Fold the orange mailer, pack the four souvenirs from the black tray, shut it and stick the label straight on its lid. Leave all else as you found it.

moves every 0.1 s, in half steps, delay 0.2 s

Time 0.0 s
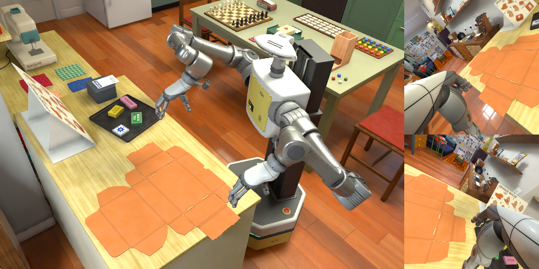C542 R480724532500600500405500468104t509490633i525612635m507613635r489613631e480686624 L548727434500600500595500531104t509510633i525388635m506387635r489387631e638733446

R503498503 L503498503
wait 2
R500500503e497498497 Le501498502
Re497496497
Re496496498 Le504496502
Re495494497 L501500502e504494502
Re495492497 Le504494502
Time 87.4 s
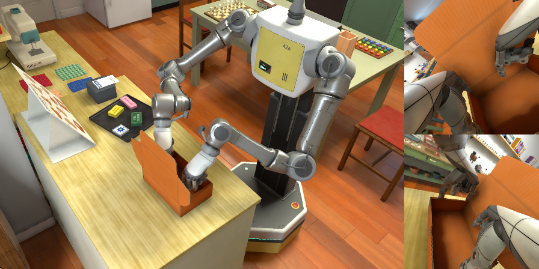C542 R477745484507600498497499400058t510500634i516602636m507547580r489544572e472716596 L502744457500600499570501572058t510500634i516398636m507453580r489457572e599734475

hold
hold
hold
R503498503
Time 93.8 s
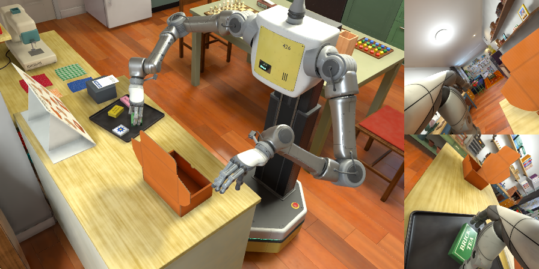C542 R431764575480598496516500401093t510497634i525606636m507606635r489543571e477695676 L528712429455579458559561553104t509510633i524390636m507388635r489387631e641734468

R503504500t501503499i500495500m500494500
R503500500t501508500i500491500m500490500
R503500500t501508500i500491500m500495500
Rt500499500i500501500m500500499
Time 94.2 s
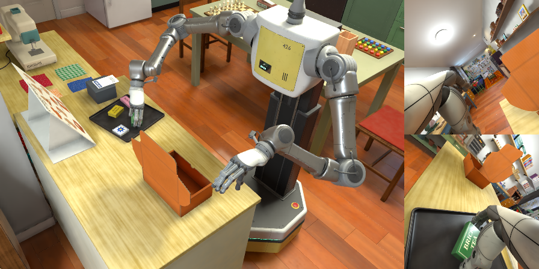C542 R431767575480598496516500401081t511502634i525599636m507599636r489543571e477697675 L528712429455579458559562553104t509510633i524390636m507388635r489387631e641734468

Rt500507500i500500501m500498499r500500499
Rt500514501i500496501m500494500r500500497
Rt501518500i499492500m500491500r500500497
R503494500t500517500r500500497
R503466500500498500500t500517500i499491500m500490499r500500497
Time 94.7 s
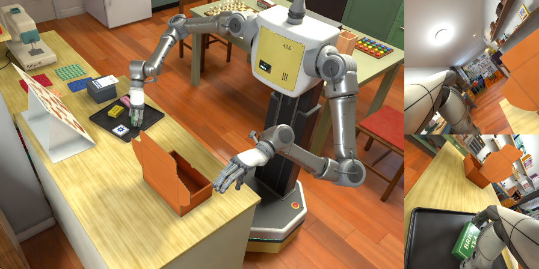C542 R431767575480598496516500401080t511504634i526599636m507599635r489543569e477697675 L528712429455579458559562553104t509510633i524390636m507388635r489387631e641734468

R503434495500496500500t500517500r500500497
R511414476500490500500t500517500r500500497
R517412455500484500500t500517500r500501497
R525434429500482500500t500517500r500501497
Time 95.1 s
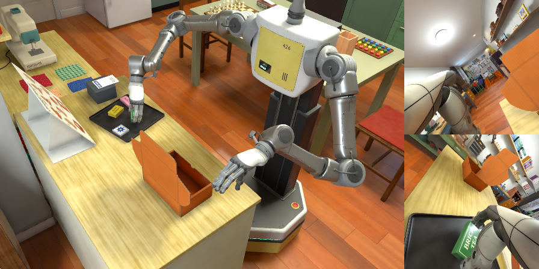C542 R432756573480598496520500402079t511504634i525599636m507599635r489543565e475691675 L528711429455579458559562553104t509510633i524390636m507388635r489387631e641734468

R531460408500480500500t500517500r500501497
R535478400500480500500t500517500
R538484397500482500500t500517500i500492501r500501498
R541486398497482500500t500517500r499502499
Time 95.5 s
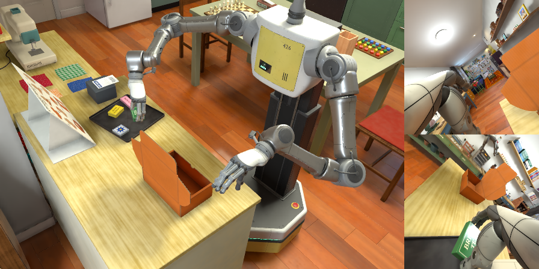C542 R437746557480598494532500405079t511504634i525599636m507599635r489545562e470691667 L528712429455579458559561553104t509510633i524390636m507388635r489387631e641734468

R543486401497482500500t500517500
R546488404500482500500t500517500
R547488403500482500500t500517500
R551490404498482501500t500517500
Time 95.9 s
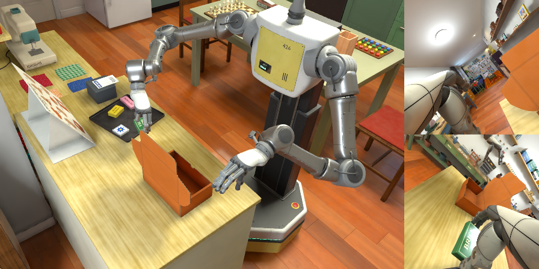C542 R445744535482598491545500410079t511504634i526599636m507599635r489547560e464698648 L528712429455579458559562553104t509510633i524390636m507388635r489387631e641734468

R555490406498480501500t500517500
R561492410498480501500t500517500 L503498500
R565494411497482500500t500517500
R568496416499482498500t500517500
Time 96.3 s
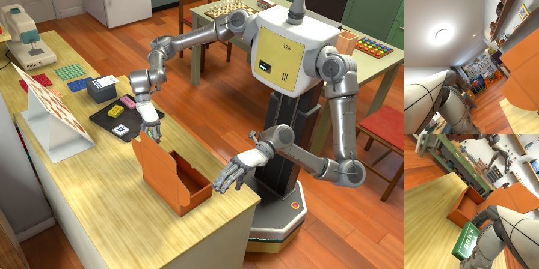C542 R456743514483598488557500418079t511504634i526599636m507599635r488547560e461702627 L528712429455579458559561553104t509510633i524390636m507388635r489387631e641734468

R567498417500484500500t500517500
R556506416498490501500t500517500
R540512413t500517500
R521516421t500517500m499491500
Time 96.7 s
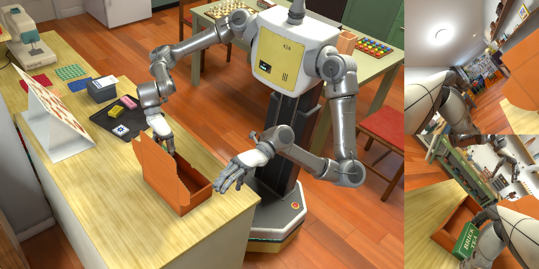C542 R472743493485598486567500426079t511504634i526599636m507599635r488547560e463705603 L528712429455579458559561553104t509510633i524390636m507388635r489387631e641734468

R504518438t500517500
R498512466t500517500
R498502491t500517500
Rt500517500
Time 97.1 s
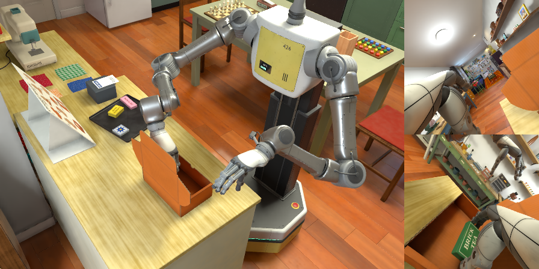C542 R474747479485598486568500426079t511504634i526599636m507599635r488547560e467705591 L528712428455579458559561553104t509510633i524390636m507388635r489387631e641734468

Rt500517500
Rt500517500
Rt500517500
R498500504t500517500
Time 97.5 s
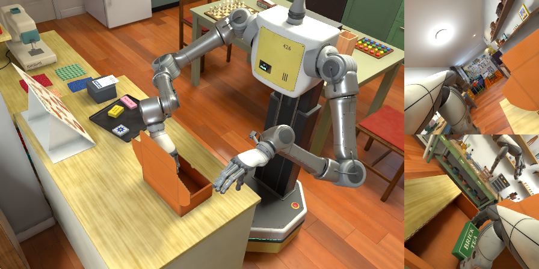C542 R474747479485598486567500426079t511504634i526599636m507599635r488547560e467705589 L528712429455579458559562553104t509510633i524390636m507388635r489387631e641734468

Rt500517500
R498498504t500517500
Rt500517500
Rt500517500
Rt500517500
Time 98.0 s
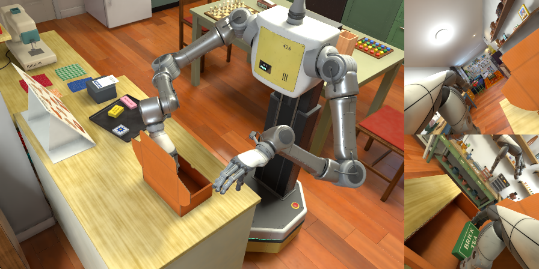C542 R474747479485598486567500426079t511504634i526599636m507599635r488547560e467706590 L528712429455579459559562553104t509510633i524390636m507388635r489387631e641734468

R503516503t500517500
R504548502t500517500
R504570502t500517500
R503574500t500517500
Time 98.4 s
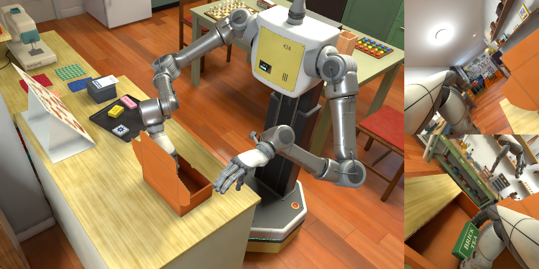C542 R474750479485598486567500426079t511504634i526599636m507599635r488547560e468706590 L528712429455579459559562553104t509510633i524390636m507388635r489387631e641734468

R501564502t500517500
R503546503t500517500
R501526504t500508500i500496500m500495500
R501510504t500499500i500499500m500499500
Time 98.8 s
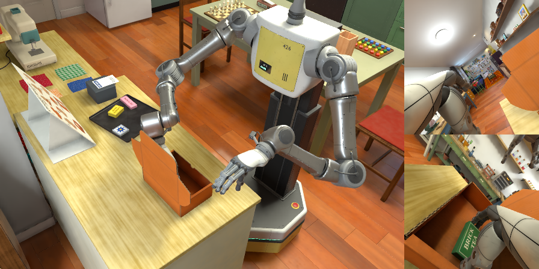C542 R474766478485598486567499426079t511504634i526599636m507599635r488547560e472714589 L528712429455579459559561553104t509510633i524390636m507388635r489387631e641734468

Ri500501500m500501500
hold
Rt500501500i500502500m500501500
Rt500499500i500502500m500502500
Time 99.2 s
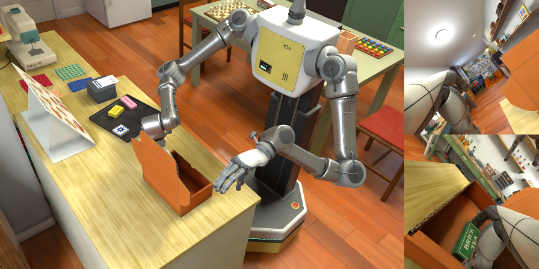C542 R474767479485598485567499426082t511501634i526600636m507600635r488547560e473715590 L528712429455579458559562553104t509510633i524390636m507388635r489387631e641734468

Rt499495500i500506500m500506500
Rt499494500i500508500m500507500r500498505
Ri501508499m500504500r501497507
Rt500497500i500505499r501497507
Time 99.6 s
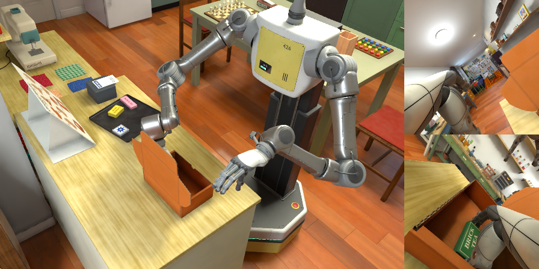C542 R474768479485598485567499426089t510499634i525604636m507604635r488547561e473715590 L528712429455579459559562553104t509510633i524390636m507388635r489387631e641734468

R501494502i500503499r500499505
R501468502i500501500r500500504
R500430503t500501500i500498501m500499500
R499402506t500508501i500494502m500496500r500501500
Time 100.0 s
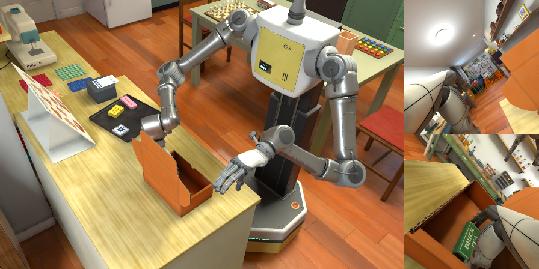C542 R474765479485598485567499426098t509495634i526611635m507607635r489543570e472714590 L528712429455579459559562553104t509510633i524390636m507388635r489387631e641734468

R502396512t500500499i500497500m500498500r500500501
R497416538502500499500t500502500i500495500m500496500
R494446572t501503499i500494499m500494500
R478472593503498497500t501508500i500491500m500491500
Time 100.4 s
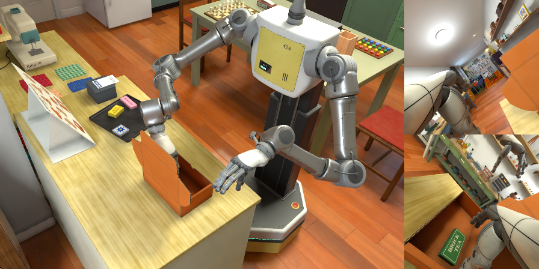C542 R474746482485598486567500426091t510498634i526606636m507604635r489544571e466706593 L528712429454579459559562553104t509510633i524390636m507388635r489387631e641734468

R460490597505496493500t502510500i500490500m500495500
R442498591507494492500t501504500i500496500m500495500
R432504584508494494500t501504500i500497500m500496500
R427508582506496495500t500502500i500500499m500498500
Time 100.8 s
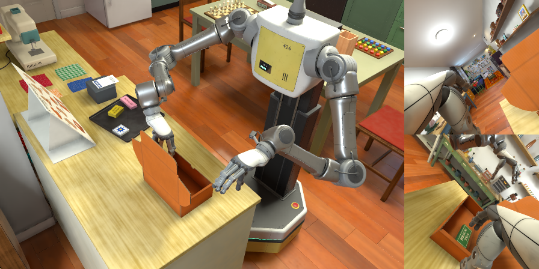C542 R468742499487598487569500427073t511507634i526595636m507596635r489543572e462704606 L528712429454579459559562553104t509510633i524390636m507388635r489387631e641734468

R426510580506496495500t500510500i500496500m500496500r500500498
R428512579506494495500t500501500i500499500m500499500r500500499
R428516579506494495500i500498500
R428518579506496495500r500500501
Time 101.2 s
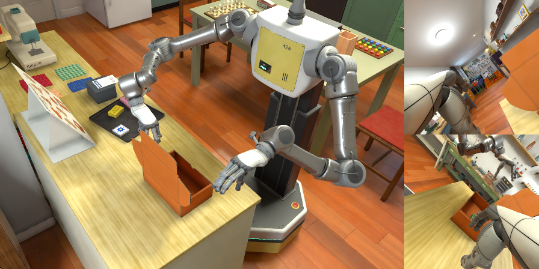C542 R450744518492599491572500430062t512513634i525592636m507591635r489543570e459699621 L528712429455579459559562553104t509510633i524390636m507388635r489387631e641734468

R428520576506496495500
R430522575506496495500
R430524575506496495500
R431526574507496497500
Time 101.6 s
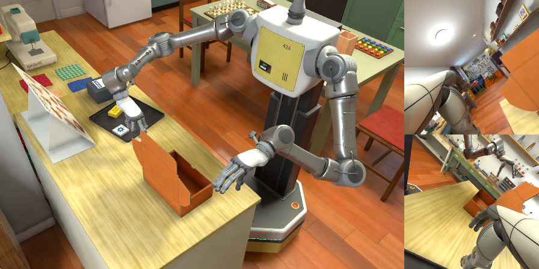C542 R436748533496600494574499433066t512510634i525591635m507592635r489543571e459697627 L528712429455579458559562553104t509510633i524390636m507388635r489387631e641734468

R431526571506494498500
R441522563506496498500e492484481
R450518553506498498500e493486475
R470510532504498499500
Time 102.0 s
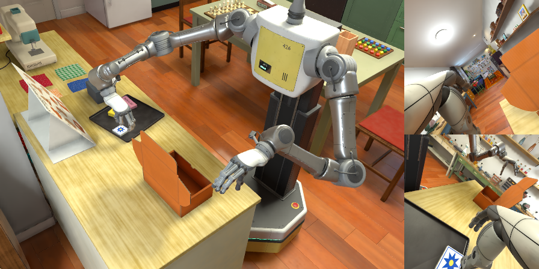C542 R420755551500600498576499435066t512510634i525591635m507592635r489543571e458695627 L528712429455579458559562553104t509510633i524390636m507388635r489387631e641734468

R492504512
hold
hold
hold
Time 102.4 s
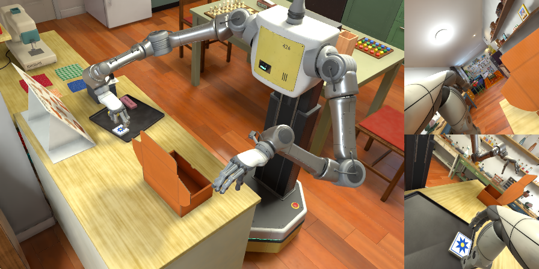C542 R415756555501600500577499436066t512510634i525591635m507592635r489543571e458694625 L528712429455579458559561553104t509510633i524390636m507388635r489387631e641734468

hold
R504496499
hold
hold
R506518501
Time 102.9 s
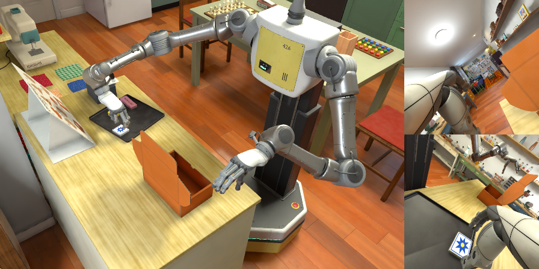C542 R416756555501600500577500436066t512510634i525591635m507592635r489543571e458694625 L528712429455579458559561553104t509510633i524390636m507388635r489387631e641734468

R506538501
R506540501
R504528499
R504522502
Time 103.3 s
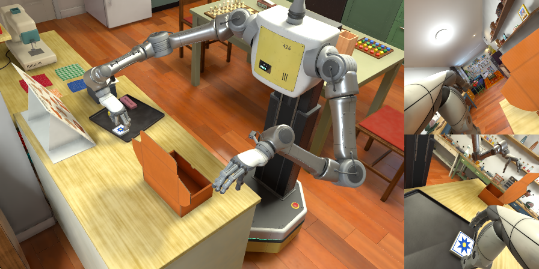C542 R416760555501600500577499436066t512510634i525591635m507592635r489543571e458696624 L528712429455579458559562553104t509510633i524390636m507388635r489387631e641734468

R504520502t500502500i500498500m500498500
R503514500t501505500i500494500m500495500
Rt501508500i500491500m500492500
R503500500t502510500i500490500m500490500
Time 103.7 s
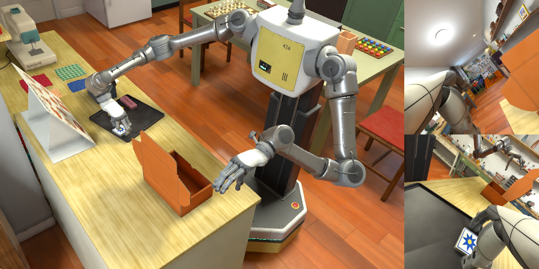C542 R416767555501600500577499436065t512510634i525591635m507592635r489543571e459699623 L528712429455579458559562553104t509510633i524390636m507388635r489387631e641734468

Rt501509500i500495500m500495500
Rt500499500i500499500m500499500
R501500502t500506499i500497499m500497499r500500499
Rt501513498i499494499m500494498r500500497
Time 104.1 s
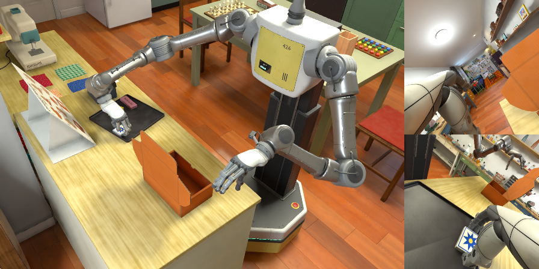C542 R417767555501600500577499436051t513516634i526583636m507584636r489543571e460699622 L528712429455579458559562553104t509510633i524390636m507388635r489387631e641734468

Rt501518497i499492499m500492498
R503494500t501517497r500500497
R503466500t501518497i499491499m500491498r500500497
R506432498t501518498i499490499r500500497
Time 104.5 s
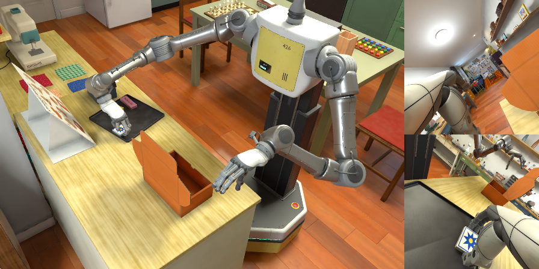C542 R416768555500600500577500436050t513517634i526583635m507583635r489544569e460699622 L528712429455579458559562553104t509510633i524390636m507388635r489387631e641734468

R523412487t501517498r500500497
R540410473500504500500t501518497r500501497e490468523
R560430454t501518497r500501497e496482514
R576456438499504498500t501518497r500501497e500498500
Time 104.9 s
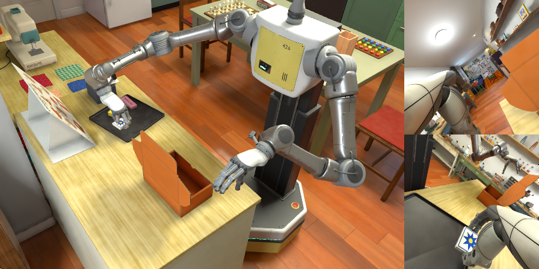C542 R419754552500600500577500436050t513517634i526582635m507583635r489544565e458695626 L528712429455579458559562553104t509510633i524390636m507388635r489387631e641734468

R584476432499506498500t501518497r500501498e501510489
R584484429499506498500t501518497e503514482
R584488429499504498500t501518497r500502499e503512475
R586488428499504498500t501518497
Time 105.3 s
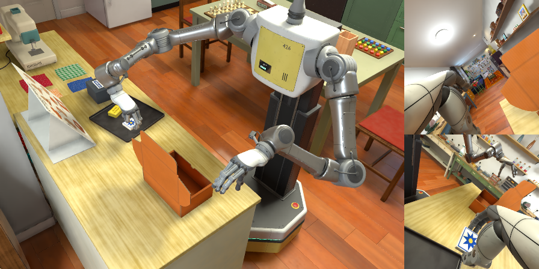C542 R437745537500600500574500432050t513517634i526582635m507583635r489545561e458694628 L528712429455579458559561553104t509510633i524390636m507388635r489387631e641734468

R584488426499504498500t501518497
R582490426500504500500t501518497
R580492424498506501500t501518497
R580494424497506500500t501518497
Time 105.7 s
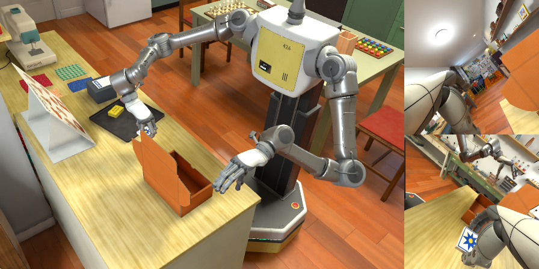C542 R455743521500600501572500430050t513517634i526582635m507583635r489547560e458697620 L528712429455579458559561553104t509510633i524390636m507388635r489387631e641734468

R579496423499504498500t501518497
R576496423499504498500t501518497
R576504423498504501500t501518497
R572512426498504501500t501518497
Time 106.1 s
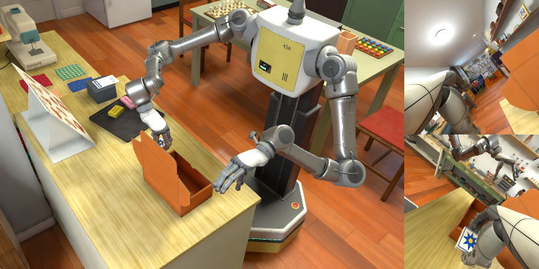C542 R469742506501600500569500428050t513517634i526582635m507583635r489547560e460700610 L528712429455579458559562553104t509510633i524390636m507388635r489387631e641734468

R560520441t501518497
R546524455497502500500t501518497
R525516477t501518497
R509504495t501518497
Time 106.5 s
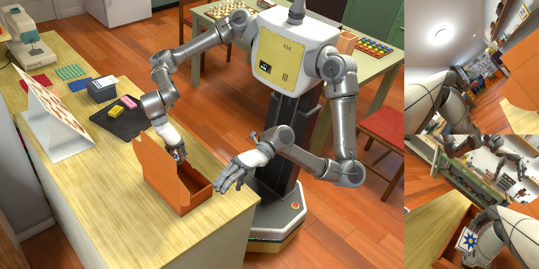C542 R485747490500600500567500426050t513517634i526582635m507583635r489547560e466705594 L528712429455579458559561553104t509510633i524390636m507388635r489387631e641734468

Rt501518497
Rt501518497
Rt501518497
Rt501518497
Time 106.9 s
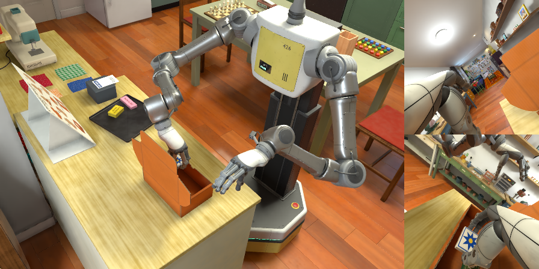C542 R486747489500600499567499426050t513517634i526582635m507583635r489547560e466705593 L528712429455579458559562553104t509510633i524390636m507388635r489387631e641734468

R500498503t501518497
R499498506t501518497
Rt501518497
R500498503t501518497
Rt501518497
R501498502t501518497
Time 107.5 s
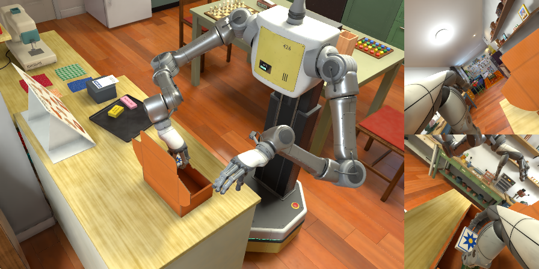C542 R485747490500600499567499426050t513517634i526582635m507583635r489547560e466706593 L528712429455579458559562553104t509510633i524390636m507388635r489387631e641734468

R501516502t501518497
R503548500t501518497
R503572500t501518497
R503576500t501518497
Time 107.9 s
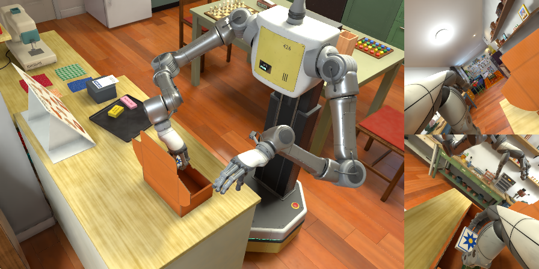C542 R485750489500600499567499426050t513517634i526582635m507583635r489547560e466706593 L528712429455579458559562553104t509510633i524390636m507388635r489387631e641734468

R501564502t501518497
R503546503t501518497
R503526503t500509499i500495499m500496499
R501510504t500499500i500499500m500499500
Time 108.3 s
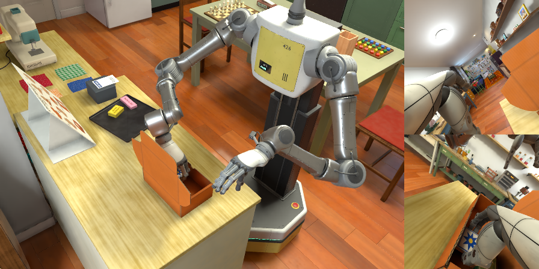C542 R486766489501600500567499426050t513517634i526582635m507583635r489547560e470713593 L528712429455579459559561553104t509510633i524390636m507388635r489387631e641734468

Ri500501500m500501500
hold
Rt500500499i500501500m500501500
Rt500499500i500502500m500501500
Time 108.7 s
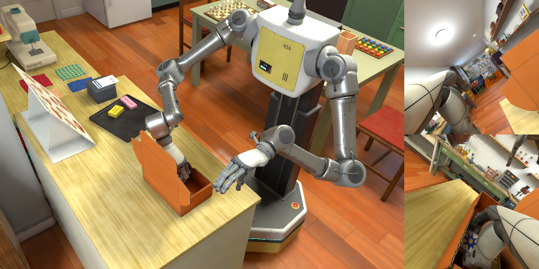C542 R486768489500600499567499426053t513515634i526584635m507584635r489547560e471715593 L528712429455579458559562553104t509510633i524390636m507388635r489387631e641734468

Rt499495500i500506500m500505500
Ri500508500m500507500r500498505
Rt499495500i500508500
Ri500502500r500499506
R500474503i500499500m500502500r500499506
R500434503t500499500i499500500r500498506
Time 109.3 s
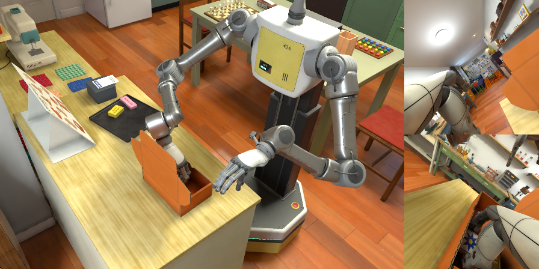C542 R486768489500600499567499426063t512511634i526592635m507590635r489545564e471715593 L528712429455579459559562553104t509510633i524390636m507388635r489387631e641734468

R498402504500504500500t501505500i500497500m500496500e473454499
R496392508500508500500i500495500e470448504
R477410529500516500500t501505500m500495500
R453442556502526499500t501505500i500495500m500495500
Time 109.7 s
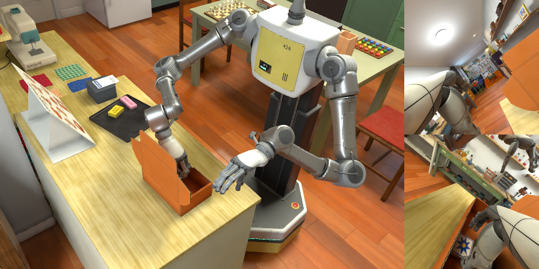C542 R485756489500600499566499425065t512510634i525591636m507591635r489543571e468709594 L528712429455579459559562553104t509510633i524390636m507388635r489387631e641734468

R435472576502534499500i500496500
R430490585499534498500t500503500i500498500m500498500
R430500588500534500500t500509499i500495499m500495499r500501498
R433502588500534500500t500499500i500499500m499500500r500501500
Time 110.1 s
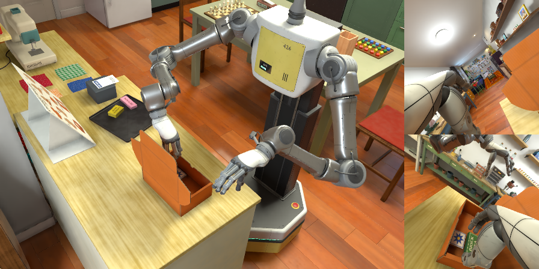C542 R477742499500600500552500415051t513517634i526584636m507584635r489543572e462703606 L528712429454579459559562553104t509510633i524390636m507388635r489387631e641734468

R437504587502534499500t500505500i500497500m500497500r500500499
R441506589502534499500t499497501i500502501m500502501r500500501
R443508592500536500500
R445508594501536502500i500502500
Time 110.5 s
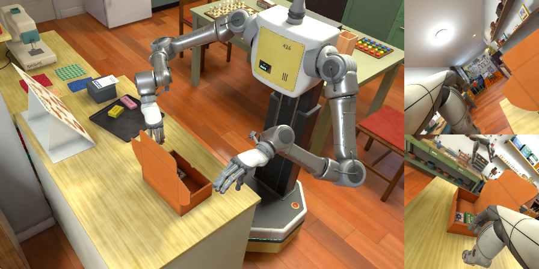C542 R462743518500600499528499404045t514520634i526582635m507582635r489544571e461703629 L528712429455579459559562553104t509510633i524390636m507388635r489387631e641734468

R446510595501534502500t500499500
R449512596500534500500
R453512597500534500500
R454514599501534502500
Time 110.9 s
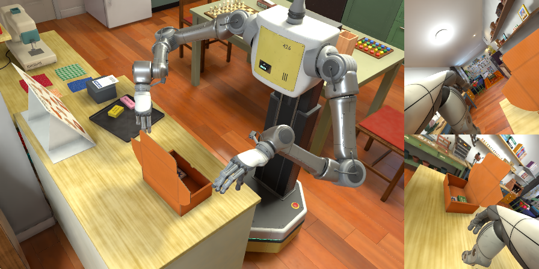C542 R449745538500600499502499400048t513519634i526583636m507583636r489544571e465700650 L528712429455579459559562553104t509510633i524390636m507388635r489387631e641734468

R457514599501534502500
R458516598500534500500
R458516598502534499500
R457516599503536500500
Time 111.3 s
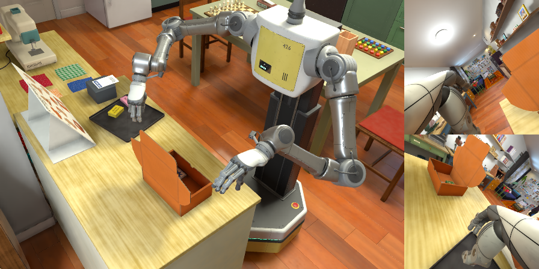C542 R438748560500600499476499403048t513519634i526583636m507583636r489544571e472695668 L528712429455579459559562553104t509510633i524390636m507388635r489387631e641734468

R457514596501534502500
R458514598501534502500
R458514598501534502500
R459514595501534502500
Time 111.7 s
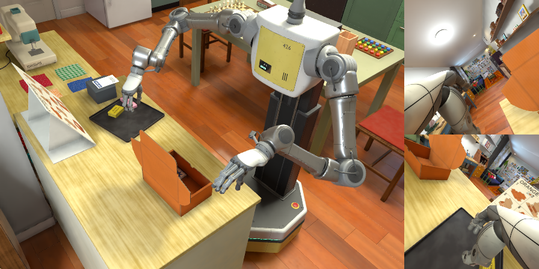C542 R429752581500600499452499412048t513519634i526583636m507583636r489544571e480690682 L528712429455579459559562553104t509510633i524390636m507388635r489387631e641734468

R463514584500530500500e530504527
R468512572500526500500
R481506549503518500500
R495500519
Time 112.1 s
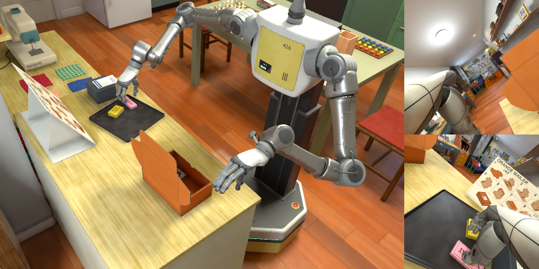C542 R419755601500600499432499427048t513519634i526583636m507583636r489544571e488687691 L528711429455579458559562553104t509510633i524390636m507388635r489387631e641734468

R501498502501502502500
hold
hold
R502510499
